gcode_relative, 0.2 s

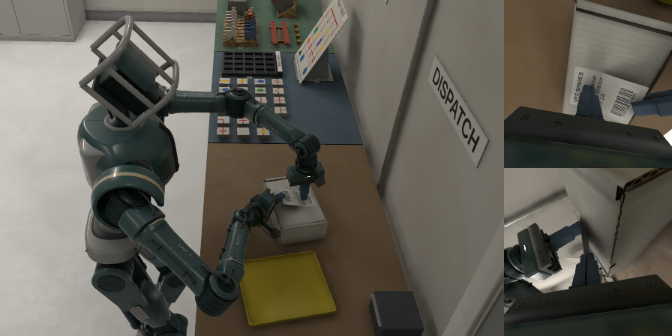R 481 3 1002, 66 71 -24, -32 -3 -95, 0. L 562 20 987, 5 1 -100, -99 -11 -5, 0. Base. Camera 241 -1133 2125, 10 75 -66, 99 -10 3

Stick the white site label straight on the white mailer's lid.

T1 G91 G1 X0.0 Y0.0 Z0.0 A0.0 B0.0 C0.0 S3.4
T2 G91 G1 X0.0 Y0.0 Z0.0 A0.0 B0.0 C0.0 S1.5
